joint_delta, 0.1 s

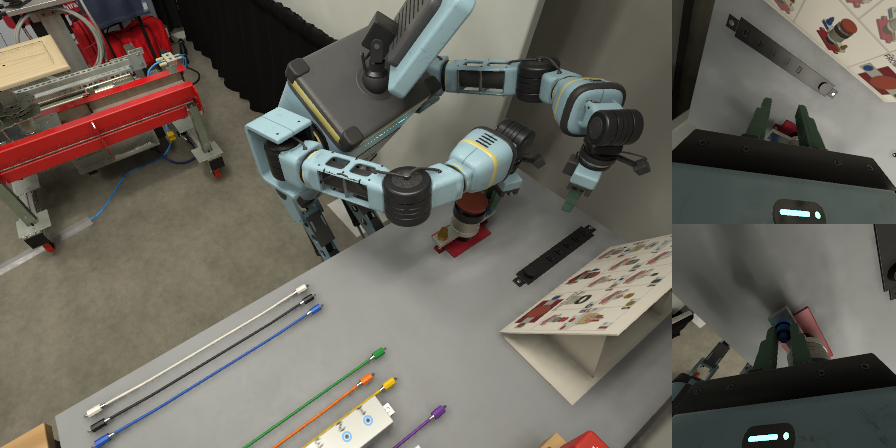R joints 130 -4 -90 80 -81 90 -157, 459 105 89, 0 0 -100, 87 -49 0, 18. L joints 134 19 -86 62 97 -103 -126, 623 144 180, 0 1 -100, 16 -99 0, 35. Torso joints 358. Base. Camera 718 -681 884, -48 43 -77, 70 72 -4

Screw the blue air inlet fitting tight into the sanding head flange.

R495500497501496496500482 L500500500499500500500500 B500500500
